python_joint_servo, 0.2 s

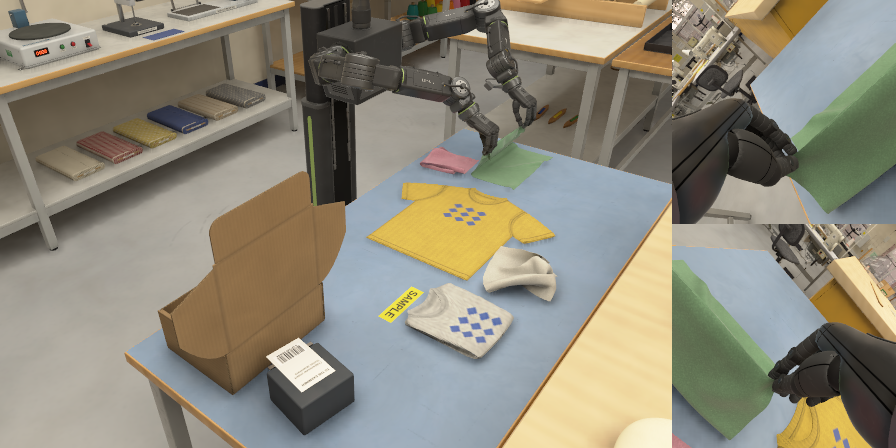R joints 110 34 -118 99 63 -49 70, 608 -110 95, 8 1 -100, 98 17 8, 0, tips 10 39 104, 19 46 107, 2 39 106, -10 39 102, -23 40 91. L joints 109 35 -118 99 62 -52 74, 610 120 95, 7 -1 -100, -99 8 -7, 0, tips 13 -36 103, 18 -48 105, 3 -46 104, -10 -41 102, -24 -44 92. Torso joints 616. Base. Camera 1308 -1591 882, -56 63 -55, 76 64 -4
right.servo_j([1.911, 0.597, -2.067, 1.722, 1.096, -0.853, 1.216])
right.gripper.move(0.000)
right.move_thumb(0.010, 0.039, 0.104)
right.move_index(0.019, 0.046, 0.107)
right.move_middle(0.002, 0.039, 0.106)
right.move_ring(-0.010, 0.039, 0.102)
right.move_little(-0.023, 0.040, 0.091)
left.servo_j([1.906, 0.607, -2.058, 1.725, 1.077, -0.910, 1.291])
left.gripper.move(0.000)
left.move_thumb(0.013, -0.036, 0.103)
left.move_index(0.018, -0.048, 0.105)
left.move_middle(0.003, -0.046, 0.104)
left.move_ring(-0.010, -0.041, 0.102)
left.move_little(-0.024, -0.044, 0.092)
torso.move(0.616)
base.move(0.000, 0.000, 0.000)

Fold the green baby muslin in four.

right.servo_j([1.869, 0.564, -2.067, 1.638, 1.113, -0.820, 1.176])
right.move_thumb(0.015, 0.058, 0.096)
right.move_index(0.016, 0.032, 0.101)
right.move_middle(0.004, 0.033, 0.102)
left.servo_j([1.864, 0.573, -2.057, 1.642, 1.090, -0.876, 1.254])
left.move_thumb(0.014, -0.048, 0.098)
left.move_index(0.017, -0.038, 0.101)
left.move_middle(0.004, -0.042, 0.103)
